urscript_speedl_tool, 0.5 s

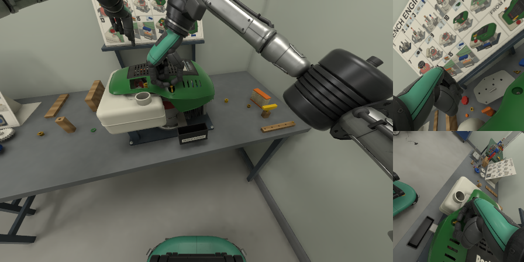R -78 208 364, 15 99 2, -96 15 -24, 0, tips 17 35 107, 19 54 108, 6 43 70, -10 41 62, -21 40 56. L -250 154 595, -12 98 18, 22 20 -96, 0, tips 21 -44 80, 17 -48 125, 6 -43 74, -10 -40 66, -22 -39 60. Base. Head 0 35. Camera 446, 0 75 66, 100 0 0

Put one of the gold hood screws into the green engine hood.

speedl(in_tool([0.000, 0.002, 0.013, 0.00, 0.00, 0.00]), a=5) # right
rq_move(255) # right
set_thumb([0.000, 0.000, 0.000]) # right
set_index([0.000, 0.000, 0.000]) # right
set_middle([0.000, 0.000, 0.000]) # right
set_ring([0.000, 0.000, 0.000]) # right
set_little([0.000, 0.000, 0.000]) # right
speedl(in_tool([0.000, 0.000, 0.000, 0.00, 0.00, 0.00]), a=5) # left
rq_move(255) # left
set_thumb([0.000, 0.000, 0.000]) # left
set_index([0.000, 0.000, 0.000]) # left
set_middle([0.000, 0.000, 0.000]) # left
set_ring([0.000, 0.000, 0.000]) # left
set_little([0.000, 0.000, 0.000]) # left
set_base([0.000, 0.000, 0.000])
set_head([0.00, 0.00])
